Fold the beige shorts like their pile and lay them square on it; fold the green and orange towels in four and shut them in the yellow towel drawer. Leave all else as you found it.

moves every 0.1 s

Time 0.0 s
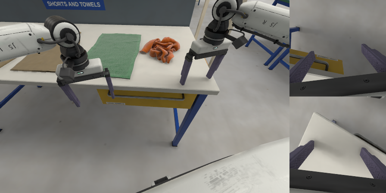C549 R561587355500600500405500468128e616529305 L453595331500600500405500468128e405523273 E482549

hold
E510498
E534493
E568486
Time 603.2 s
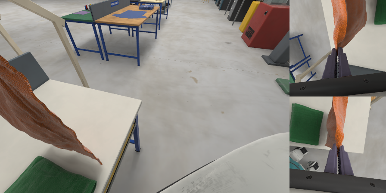C545 R454515287477593528528479594005e535477298 L395515304506586551475550417004e380510219 E476546

R503519500499500501500 L499520501
R504518500 L499518502501499499500
R505516504500500500500 L501516505501499500500
R505514508501500499500 L503514508500499501500
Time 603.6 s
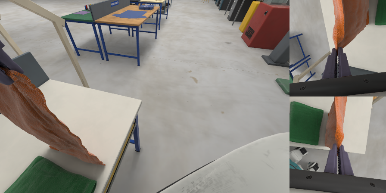C545 R456524288476593528528479594005e537479302 L395524306505586551476551417004e378515216 E476546

R506513515501501498500 L505512515500499501500
R507512522501501498500 L506512522501499501500
R508512527501500498500 L508513528501499502500
R508513531502500498500 L509513530501499502500
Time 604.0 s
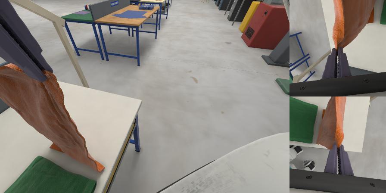C545 R459529298479593529528477593005e540482307 L398530316503586551476550417004e379516222 E476546

R508515530502501498500 L510515530501499502500
R508518529502501498500 L509517528502499502500
R508521526501501498500 L508520527
R507523525501501497500 L508523526501499501500
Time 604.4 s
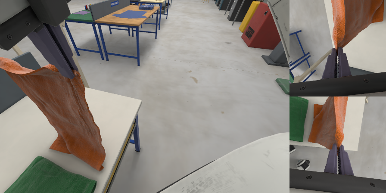C545 R463538310482593531528474593005e544487313 L402537328500585552476551417004e381517230 E476546

R507525525502501497500 L508526525501499501500
R508527524502501497500 L507527524
R508528524501501497500 L507527524501500501500
R507529524501501497500 L507528524501499502500
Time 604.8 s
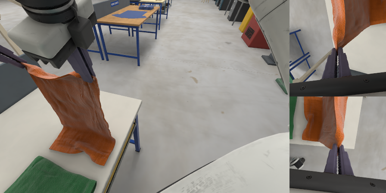C545 R466550321487593533528471592005e546493318 L405550339498585553476551417004e383521237 E476546

R507528524502501497500 L507528524502499502500
R507527523502501497500 L507527523
R507526521 L507525522502499501500
R506525521502501498500 L507525521
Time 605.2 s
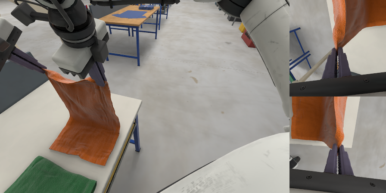C545 R469562331491593535528468591005e548499322 L408561349496584554476552418004e386526244 E476546

R506524520 L506524520502499501500e507506512
R506522519502500498500e503508504 L505522519
R506520517 L505520518502500501500
R505519517501501499500 L506520516502500501500
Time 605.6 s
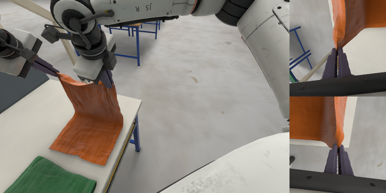C545 R471571339493593537527466590005e550503324 L410571357494583555476553419004e389528249 E476546

R505520515501501499500 L505519515502499501500
R504517514502500498500 L504518514
R504516513 L504516513
R503515512501501499500 L503515512501500501500
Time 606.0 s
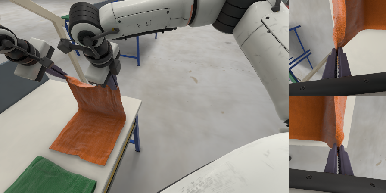C545 R473579345496592538527464589005e550508326 L412579363493582556476553419004e393532254 E476546

R504515512501501499500 L504514512502500501500
R503513511502500499500 L503513511
R502508506 L502508506
R501503502
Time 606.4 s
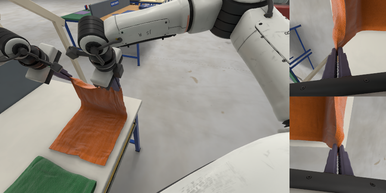C546 R474584348497592540527462589005e550510327 L413583367492581557476554420004e395535257 E476546

L500499500
hold
hold
R499502494 L499503494
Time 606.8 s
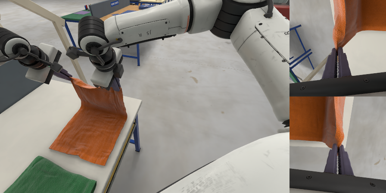C545 R474584348497592540527462589005e550510327 L413583367492581558476554420004e395535257 E476546

R497505488 L497506488500500499500
R496507486500500500500 L495508486
R496508486499500500500 L495508486500500498500
R496510485 L495509485500501498500
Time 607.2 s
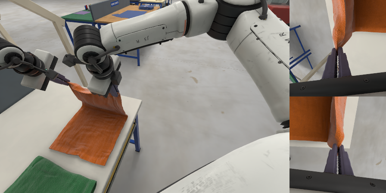C545 R472587342497592539527463589005e548511327 L411587360494582557477555420004e391536252 E476546

R495510484 L495510483
R495511482 L495511481500501498500
R495512481499499500500 L494513480
R495514480 L494515480500501498500
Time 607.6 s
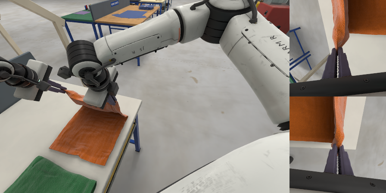C545 R470592334496592538526464589005e544513326 L409592352496582558477555420004e386539244 E476546

R494516479 L494516479500501498500
R493517479 L493517478500501498500
R493518479499499500500e485505497 L493518477500501497500
R494520478 L494520477
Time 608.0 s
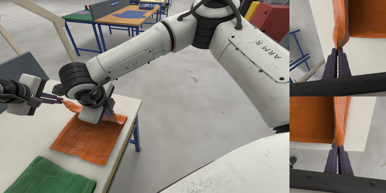C545 R467600325496593538525465590005e538516325 L406599342500582558478556420004e381542234 E476546

R494520478499499501500 L494521478500501498500
R494520480 L494521478500501497500
R494521481499499500500 L493521479
R494521481499499501500 L494521480500501498500
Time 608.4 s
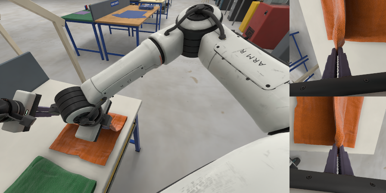C545 R465609316495593536524466591005e532520324 L403609333503582558479557421004e378546224 E476546

R495520483499499501500 L495520482500501498500
R495519484498499501500 L495519483500500498500
R495519485 L496519484500500498500
R496518487499499501500 L496518486500501498500
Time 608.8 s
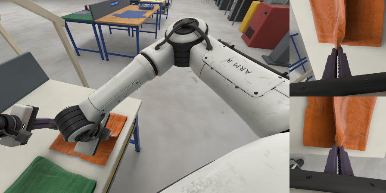C545 R463617309494594534524468592005e527526323 L401617326506582558480557421004e376548217 E476546

R497516489499499501500 L496516488500501498500
R497515490 L497515489
R497514491499500501500 L497514490500500499500
R498513491 L498513491500500499500
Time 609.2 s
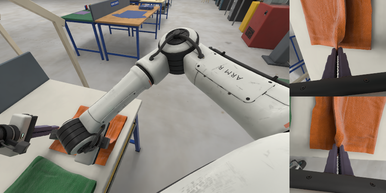C545 R462624305492594533524470592005e524530322 L400624321508582557480558421004e376550212 E476546

R498511492499499501500 L498512492500500499500
R498507495 L499508495
hold
hold
hold
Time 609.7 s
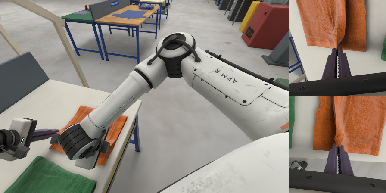C545 R461626303491594532523470593005e523532321 L400626319508582557481558421004e376551211 E476546

R499501495 L499500495500501499500
R498502489 L497502489
R496504486 L496504486500501499500
R496506487 L497507486500501498500
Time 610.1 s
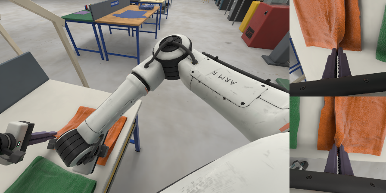C545 R460627299491594532523470593005e520533320 L399627316510582557480558421004e376550207 E476546

R497510490499500500500 L497510489500501498500
R498514492498500500500 L497511492500501498500
R499515494 L498512495499501498500
R499513497 L499511498
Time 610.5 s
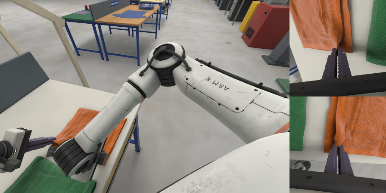C545 R459633296492595531524472593005e518537318 L398632312513582556481558421004e376550205 E476546

R499508499 L500506500
L500502500
hold
R501500500499500500500
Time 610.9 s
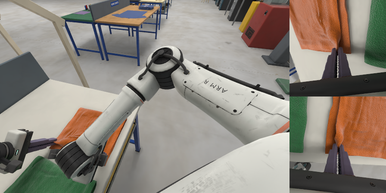C545 R459635296491595531523472593005e517539318 L398634312513582556481558421004e376551205 E476546

hold
hold
R499499496 L499500497
R498499493 L498500493
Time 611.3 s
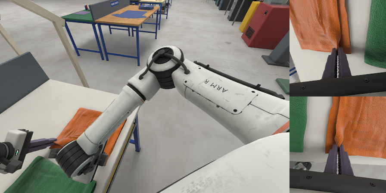C545 R459634295491595530524472593005e518539318 L398634311513582556481557421004e376551204 E476546

R497499492 L497500492
R497499493500500500534e494497496 L498500493500500500534
R498499495 L499500496
hold
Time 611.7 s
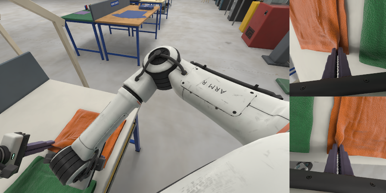C545 R458634292491595530524472593005e515538316 L397634308513582556481557421004e376550202 E476546

hold
L500500500
hold
hold
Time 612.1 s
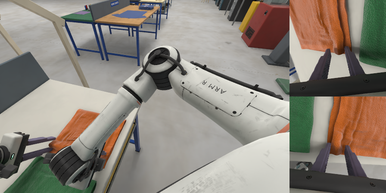C545 R458634292491595530524472593039e515538316 L397633308513582556481558421038e376550202 E476546

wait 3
R500499500 L500500499
R500492500 L499494497
R500484499 L499487496
R500481499 L499482497
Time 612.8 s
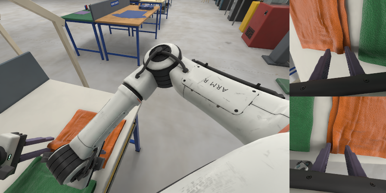C545 R458630292491595530524472593039e516536317 L396631307513582556481557420038e376549200 E476546

R500481498 L499482497
R499481499 L498483496
R502482499 L500483496500500499503
R514483505499497500500 L505483498497498499500e499492501
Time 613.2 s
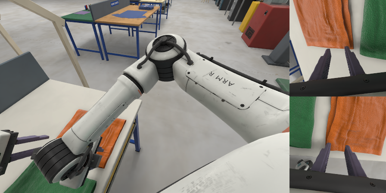C545 R458622291491595530523472593039e517531317 L396623305514582556481558420038e375546197 E476546

R528484511497493500500 L511484500495495500505e499494509
R535485515495492501500 L514485501493493500500e499497513
R535486515495492501503 L514485501493493500500e499497514
R534486515496492500500 L512484501494493500500
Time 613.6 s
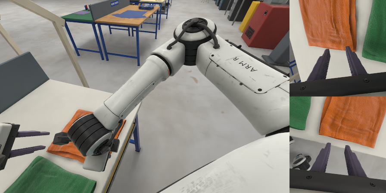C546 R471616297487596524513478597039e535525326 L401616305509587549489550414043e375544201 E476546

R534486514496492499500 L512484501494493500504
R535486514496492500500 L513485500493493500500
R535485515496492500500 L514485500493493500503
R535485514496492500500 L514485500493493500500
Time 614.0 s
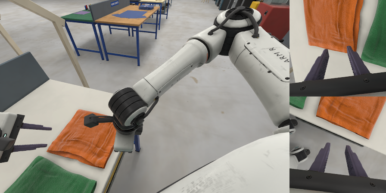C545 R487609304484597516501484599042e559522330 L407610306504591541498541409050e375542209 E476546

R535485514496492499500 L513484501493493500500
R535486514496492499500e555495491 L513484501493493500500
R535486515496492500504e555496486 L514485500493493500505
R535486515496492500500e553498482 L514485500494493500500
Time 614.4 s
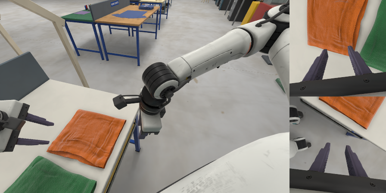C545 R502603310482598508489490599042e584520327 L413603306500595532508532406055e376540219 E476546

R533486513496492500500 L513485500494494500500
R520491508497495499500 L507491500496496500500
R507497503
L499501500
